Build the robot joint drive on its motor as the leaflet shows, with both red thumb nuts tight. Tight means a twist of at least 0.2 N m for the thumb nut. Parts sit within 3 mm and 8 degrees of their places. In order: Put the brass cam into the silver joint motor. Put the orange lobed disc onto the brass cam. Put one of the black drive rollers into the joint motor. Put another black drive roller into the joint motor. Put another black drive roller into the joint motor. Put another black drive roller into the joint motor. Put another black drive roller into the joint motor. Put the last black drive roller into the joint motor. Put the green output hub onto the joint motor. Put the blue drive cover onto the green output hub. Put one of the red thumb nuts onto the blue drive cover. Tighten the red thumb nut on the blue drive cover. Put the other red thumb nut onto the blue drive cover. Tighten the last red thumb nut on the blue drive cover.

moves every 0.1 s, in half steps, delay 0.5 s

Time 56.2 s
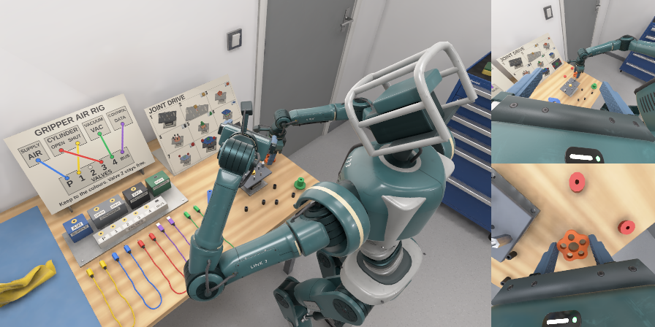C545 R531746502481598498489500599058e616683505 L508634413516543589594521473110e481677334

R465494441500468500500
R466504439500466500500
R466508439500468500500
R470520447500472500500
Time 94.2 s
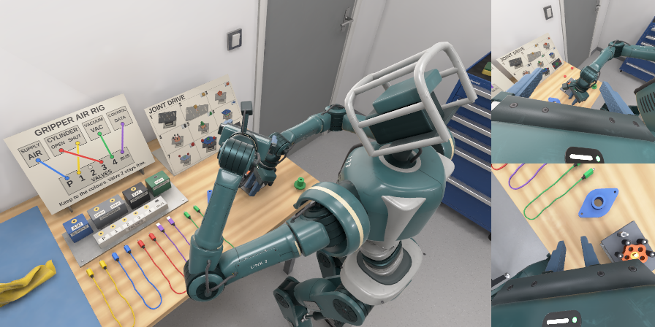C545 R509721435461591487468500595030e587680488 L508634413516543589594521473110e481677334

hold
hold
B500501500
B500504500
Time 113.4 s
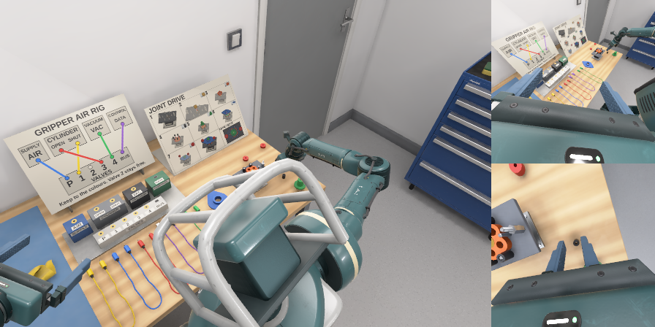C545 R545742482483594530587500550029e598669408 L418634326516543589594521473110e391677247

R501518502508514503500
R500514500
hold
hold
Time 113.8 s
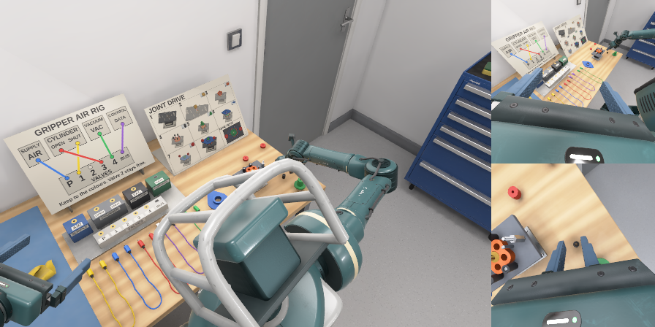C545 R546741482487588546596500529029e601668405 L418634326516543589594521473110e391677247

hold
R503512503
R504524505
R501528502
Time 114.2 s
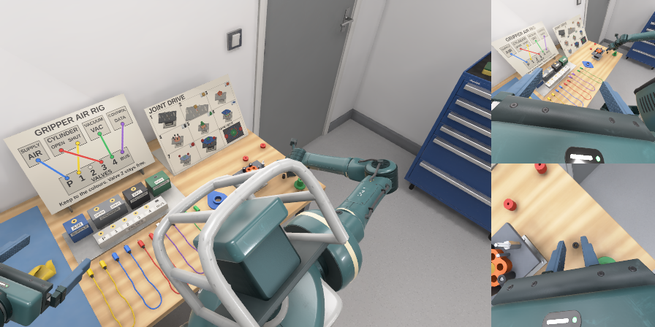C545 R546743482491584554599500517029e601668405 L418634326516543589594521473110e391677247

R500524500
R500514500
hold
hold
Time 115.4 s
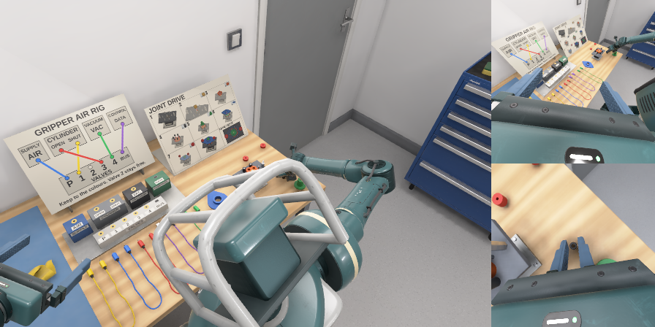C545 R547749483491584554599500517015e600670406 L418634326516543589594521473110e391677247

R496482501500502500500
R490462501500506500500
R476442497500514500500
R464428495502520499500
R456424495502524499500
R454424495500526500500e468494525
R451430495500528500500
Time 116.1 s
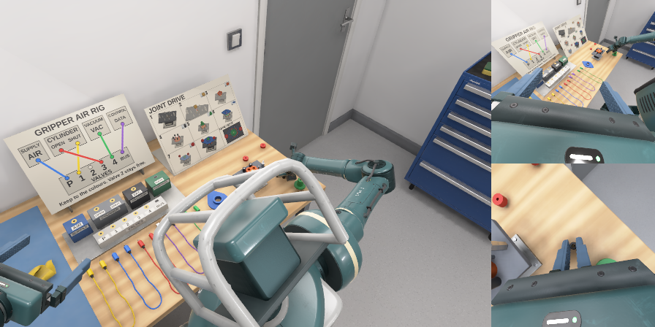C545 R547749482491584553599500517013e600670406 L418634326516543589594521473110e391677247

R449438494500530500500
R448462492499532498500
R448486492500532497500
R455514494502526499500
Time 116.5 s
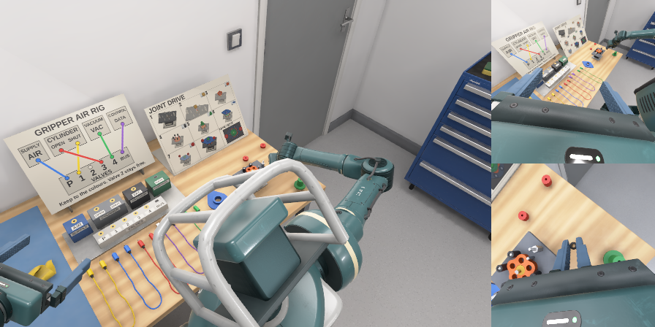C545 R540733482499584555600500503013e598669407 L418634326516543589594521473110e391677247

R466528495500518500500
R485530497500510500500
R496522498
R500512500
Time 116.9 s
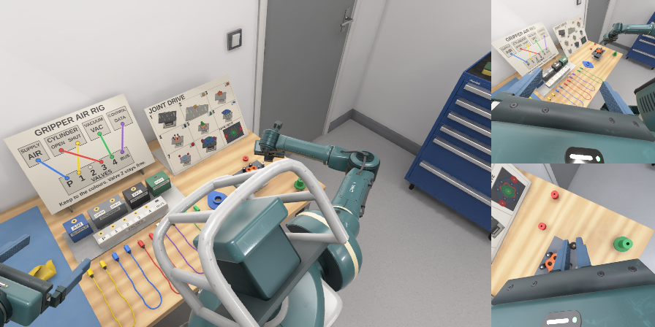C545 R530720480509584554599501483013e588668414 L418634326516543589594521473110e391677247

hold
hold
R500508500
R498516501
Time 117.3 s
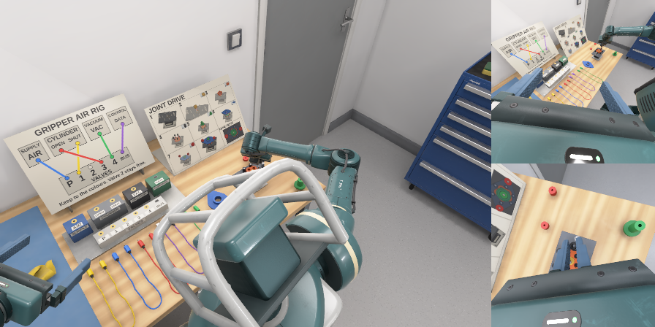C545 R521724479519584551594500466013e578672419 L418634326516543589594521473110e391677247

R497520500
R499522498
R499528498
R500534497
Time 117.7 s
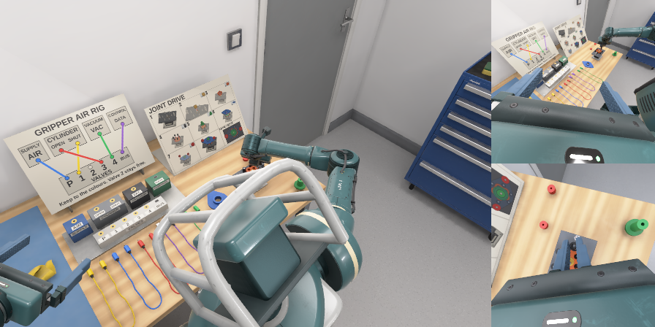C545 R521726479519584551594500465013e578672419 L418634326516543589594521473110e391677247

R499534496
hold
hold
hold
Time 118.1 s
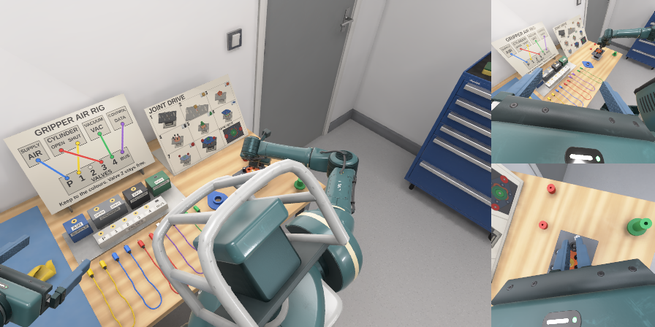C545 R521728480519583552594500465013e578673419 L418634325516543589594521473110e391677247

R498516494
R498504494
R496488495
R496478495
R500482500
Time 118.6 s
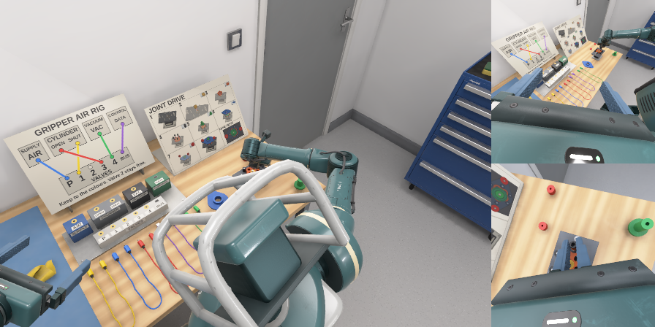C545 R521729480520582554594501465013e577673419 L418634325516543589594521473110e391677247

hold
R501502502
hold
hold
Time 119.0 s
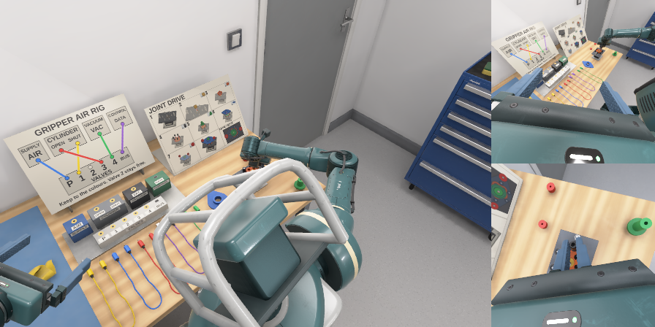C545 R521727479519584551594500465013e577673419 L418634326516543589594521473110e391677247

hold
R502480499500498500500
R503464497503494500500e511482498
R513478494504484499500
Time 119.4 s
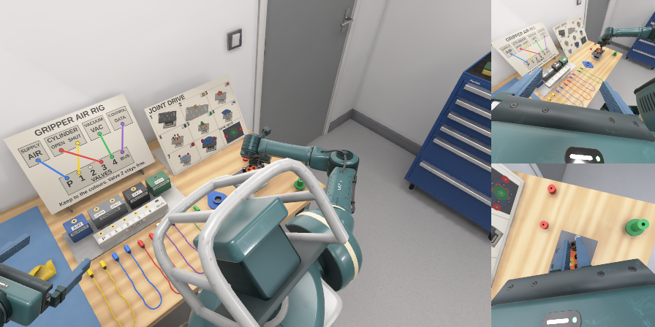C545 R521726479519584551594500465013e578672419 L418634326516543589594521473110e391677247

R523502490509472498500
R529514488510466499500
R528516486510466499500
R525516486510466499500
R525516486510466499500
R525514486510466502500
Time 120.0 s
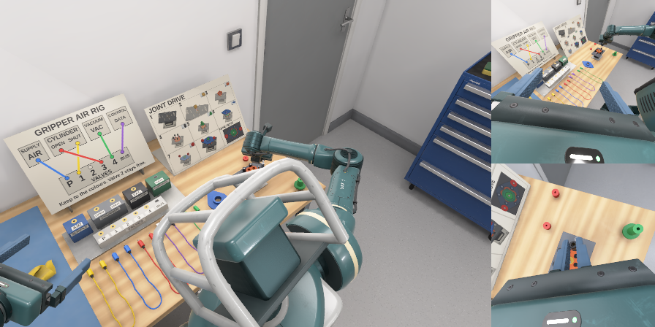C545 R522721479517583553595500469013e581670417 L418634326516543589594521473110e391677247

R525514486511466504500
R524516485511468504500
R524518485510468502500
R525522483510466505500
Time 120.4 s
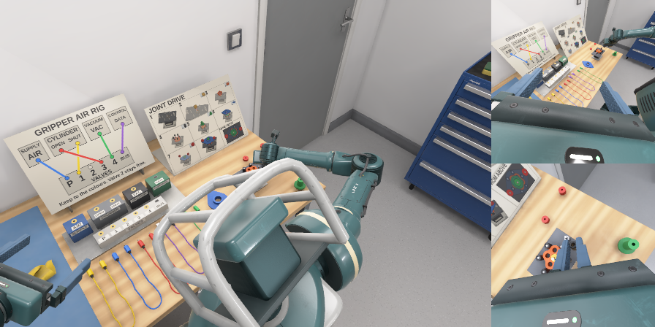C545 R528725476502578563600500497013e594668410 L418634326516543589594521473110e391677247

R525528483510466505500
R525530483510466505500
R525530483508468506500
R522526483508470506500e519500476 Le500500500
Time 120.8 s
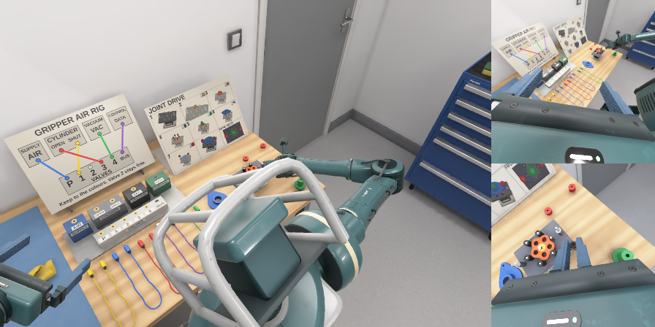C545 R534728473485572568598500522013e605665402 L418634326516543589594521473110e391677247

R519524486507474505500e519516476 Le500500500
R516522488505476506500e517524474 Le500500500
R518528484507472508500
R520532480507470508500
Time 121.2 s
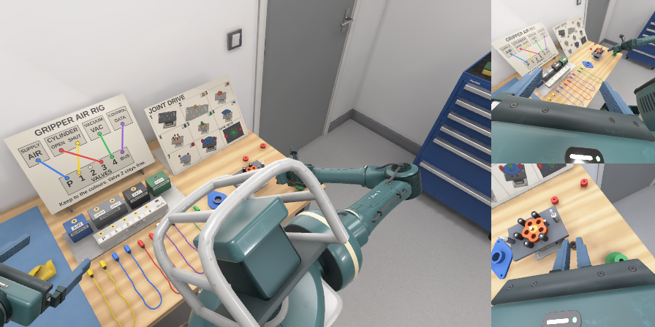C545 R539733469465566567589500546013e612661394 L418634326516543589594521473110e391677247

R517534483504478505500
R511530491503488503500
R505516496501494502500
R502506499
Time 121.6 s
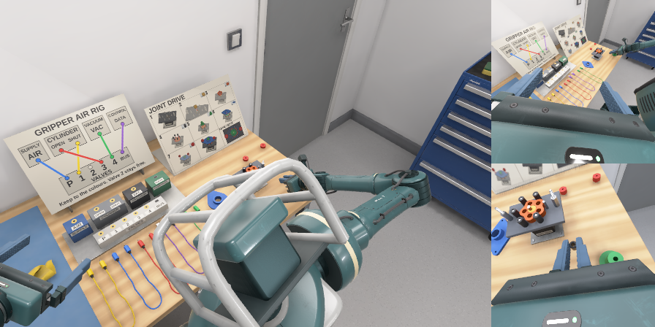C545 R543738466451561562579500562013e616664389 L418634326516543589594521473110e391677247

hold
hold
R500504500
R500510500e497500505
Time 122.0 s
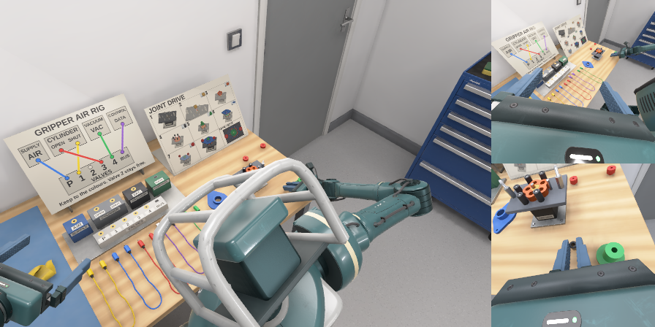C545 R547746463437556554565500576013e617669386 L418634326516543589594521473110e391677247

R500512500e495502507
R501510502e495504507
hold
R500502500
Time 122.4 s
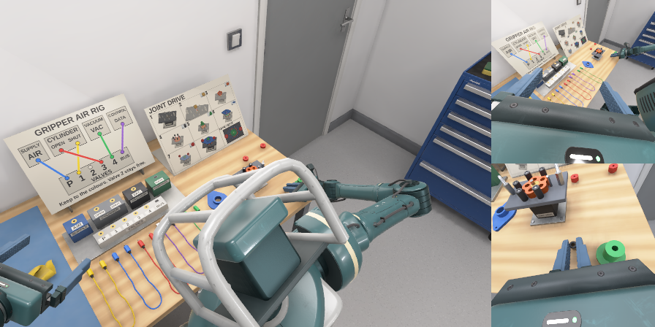C545 R547746463437556554565500576013e617669386 L418634326516543589594521473110e391677247

hold
hold
R500500500500500500511
hold
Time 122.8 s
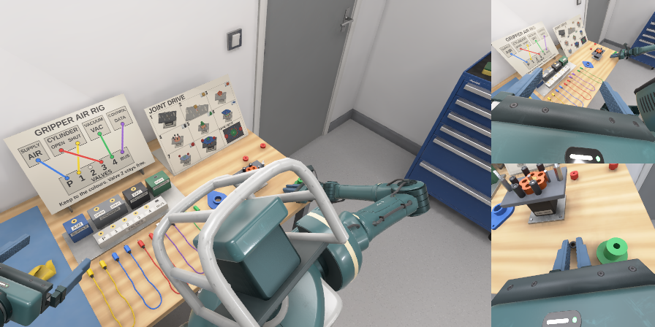C545 R547749463437556554565500576013e616670387 L418634326516543589594521473110e391677247

hold
hold
hold
hold
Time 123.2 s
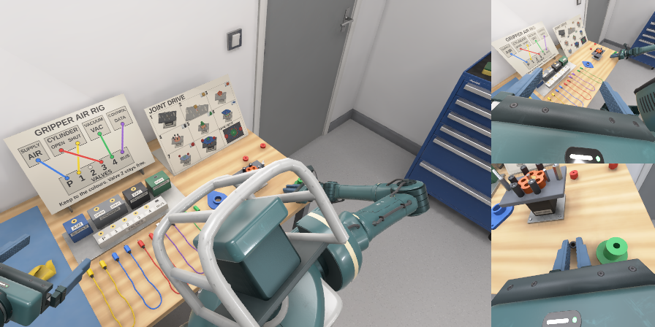C545 R547749463437556554565500576013e616670387 L418634326516543589594521473110e391677247

R500478500
R500458500500502500500
R501464502496514495500
R500476506493528492506
R498488504491534492500
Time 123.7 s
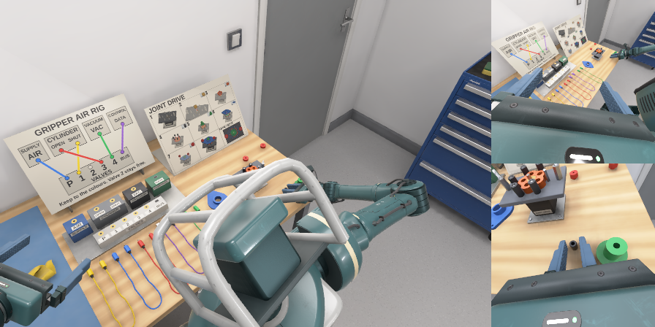C545 R547749463437556554565500576024e616670387 L418634326516543589594521473110e391677247

R500494503489534491500
R501498502489534491500
R501500502488534492500
R501498502489534494500
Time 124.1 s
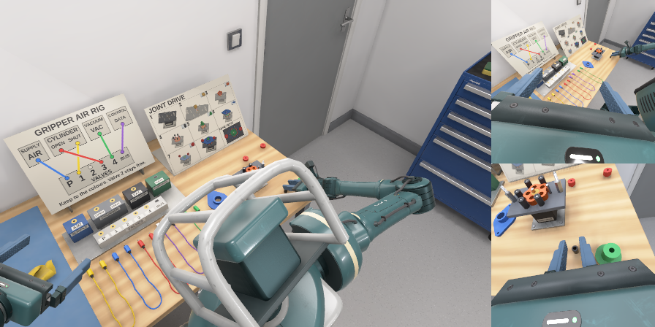C545 R547743463440557556568500573024e617665386 L418634326516543589594521473110e391677247

R500498500489534494500
R502498499488534495500
R503498500488532495500e478488535
R500510500490524495500
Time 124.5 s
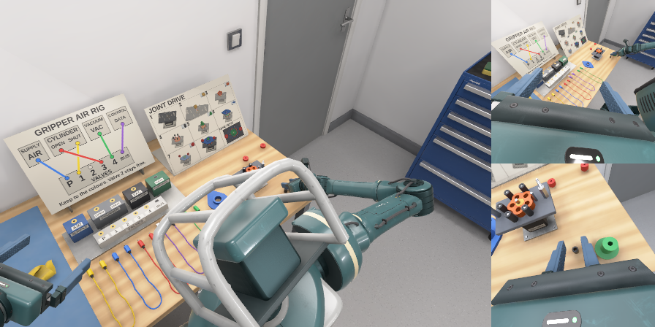C545 R547741464462566565586500550030e618667385 L418634326516543589594521473110e391677247

R499520498495514497500
R501514502
R503504500500502500500
hold
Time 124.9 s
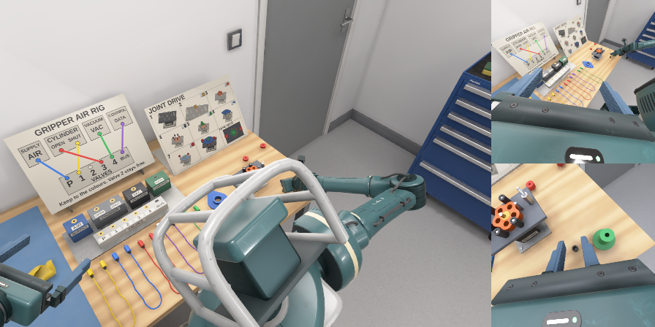C545 R548740464482573565596500526030e615667390 L418634326516543589594521473110e391677247

hold
R496514501
R494526502
R497528503
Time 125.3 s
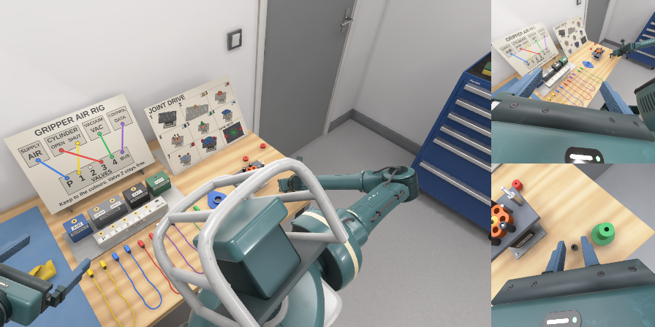C545 R548743464489576564599500517030e611665395 L418634326516543589594521473110e391677247

R500522500
R502512499
hold
hold
R499500498497500500470
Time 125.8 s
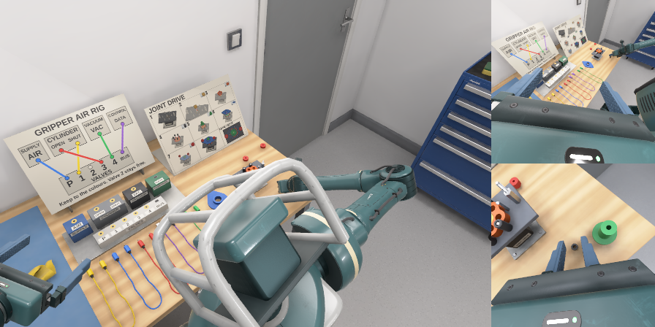C545 R547746464489576564599500517030e609665397 L418634326516543589594521473110e391677247

hold
R498500501500500500500
hold
hold
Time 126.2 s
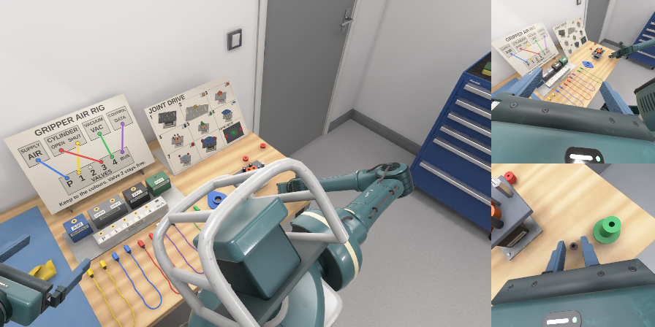C545 R547749464489576564599500517030e608665399 L418634326516543589594521473110e391677247

hold
hold
hold
R495480504500502500500
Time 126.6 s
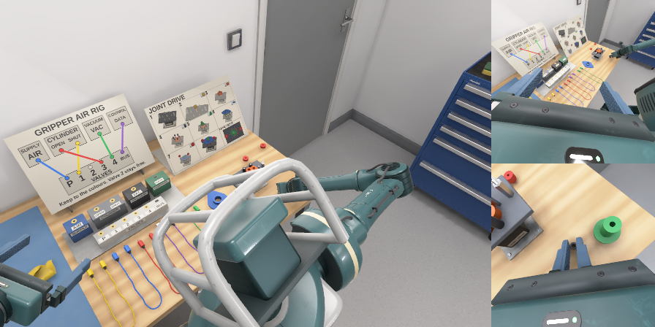C545 R547749464489576564599500517013e608665399 L418634326516543589594521473110e391677247

R488458508500506500500
R473440518500514500500
R457430527500520500500
R447426533502524499500
R444430536502528499500
R438444538502530499500
R433460539500532500500
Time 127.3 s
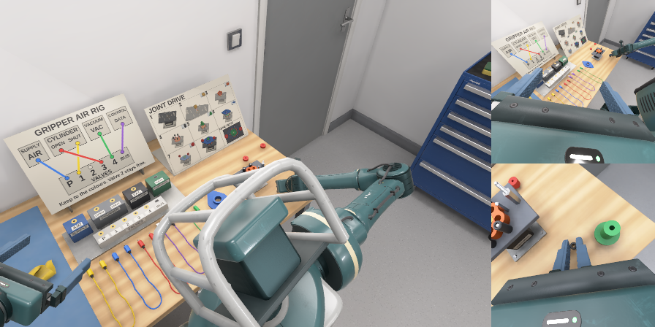C545 R546744465490576564599500515013e608665398 L418634326516543589594521473110e391677247

R438480535500530500500
R451496529502524499500
R472508516502514499500
R491512505
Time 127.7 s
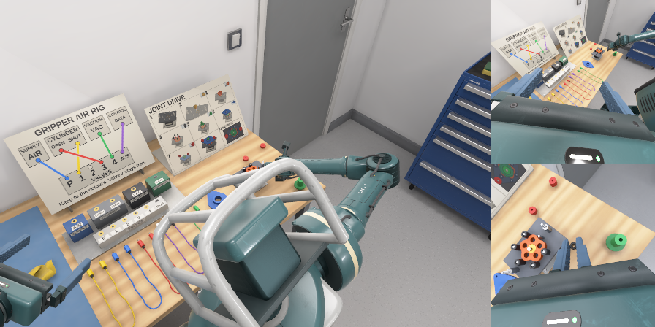C545 R535729471502576565600500497013e599663407 L418634326516543589594521473110e391677247

R500510500
hold
hold
hold
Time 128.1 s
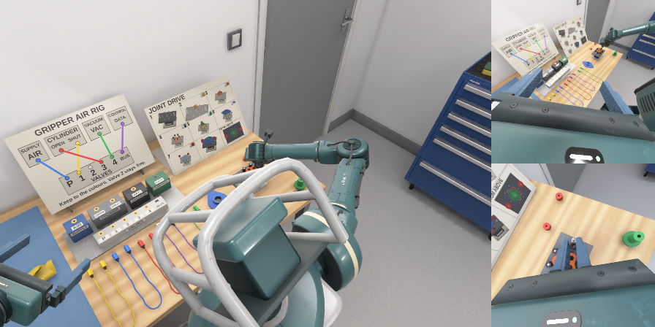C545 R523724478515577563597500477013e580660418 L418634326516543589594521473110e391677247

R500506500
R500514500
R500520500
R498522501
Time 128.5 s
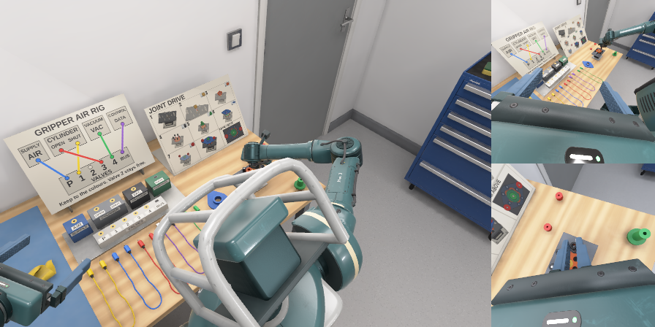C545 R521726479518576562596500473013e578661419 L418634326516543589594521473110e391677247

R500528500
R500534500
R500532497
R499528493
hold
